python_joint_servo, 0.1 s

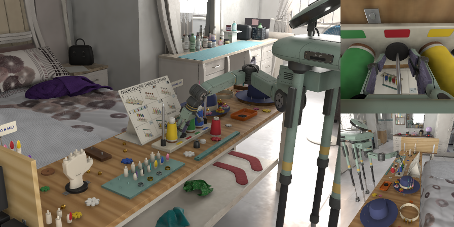R joints 23 97 -95 117 -108 75 -99, 666 293 43, 36 16 -92, -30 95 5, 57. Torso joints 615. Base. Camera -827 1458 786, 76 -56 -32, -59 -81 0
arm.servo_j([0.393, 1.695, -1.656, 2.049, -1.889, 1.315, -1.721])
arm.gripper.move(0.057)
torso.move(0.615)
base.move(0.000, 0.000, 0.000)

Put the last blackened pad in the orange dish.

arm.servo_j([0.394, 1.701, -1.648, 2.049, -1.879, 1.320, -1.724])
arm.gripper.move(0.053)
